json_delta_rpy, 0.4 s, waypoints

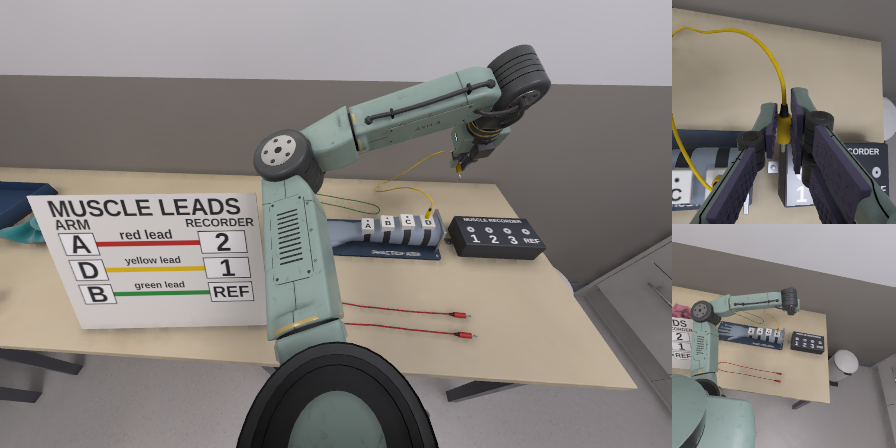R 744 -305 226, 51 -19 -84, -2 -98 22, 10. Base. Camera 236 1 532, 68 1 -73, 1 -100 0

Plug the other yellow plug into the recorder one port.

{"arm": {"position": {"x": -66.9, "y": -63.4, "z": -66.6}, "rotation": {"roll": 8.5, "pitch": -19.7, "yaw": -14.0}, "grip": 0.00}}
